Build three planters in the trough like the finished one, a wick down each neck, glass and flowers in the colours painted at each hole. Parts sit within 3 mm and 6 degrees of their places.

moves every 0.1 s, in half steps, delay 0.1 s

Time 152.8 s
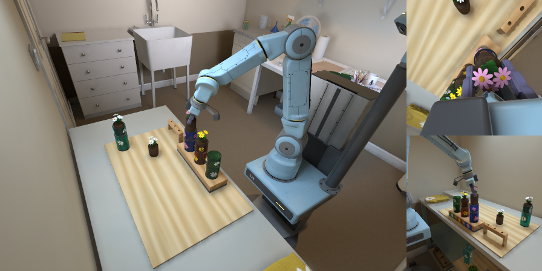C538 R494635443466594505515500599046e582546442

R500550500
R500542500
R502526498
R502516500
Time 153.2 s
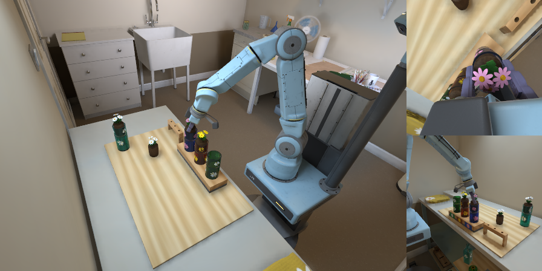C538 R494645443466594505515500599046e577548445

hold
R500504500
hold
hold
R500502500500500498512
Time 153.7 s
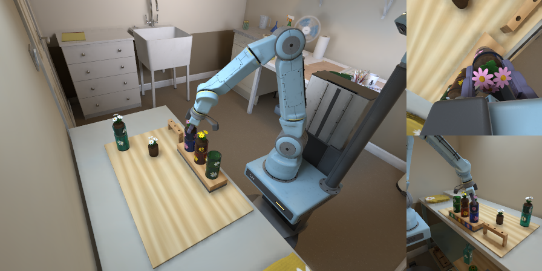C538 R494646443465594505515500599046e576548445

hold
hold
R500502502
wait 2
R500502500
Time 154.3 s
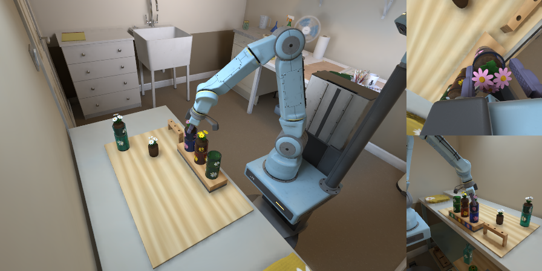C538 R494646443466594505515500599058e575548445

R500498498
R504488496
R510472495
R520446495
